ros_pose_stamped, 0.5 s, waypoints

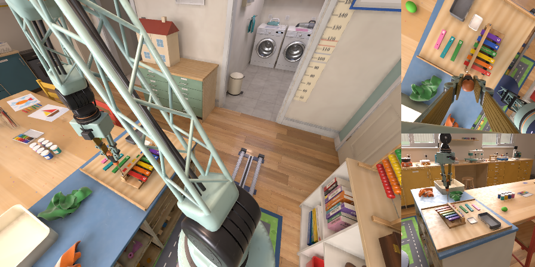R 640 -119 1013, 0 0 -100, -94 -35 0, 31. Camera 16 136 1648, 32 -65 -69, -90 -44 0
pose: {position: {x: 0.6400, y: -0.1193, z: 1.0126}, orientation: {x: -0.821, y: 0.571, z: 0.000, w: 0.000}}
gripper: {position: 0.0315}

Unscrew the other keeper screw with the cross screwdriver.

pose: {position: {x: 0.6366, y: -0.1177, z: 1.0126}, orientation: {x: -0.539, y: 0.843, z: -0.001, w: 0.000}}
gripper: {position: 0.0004}
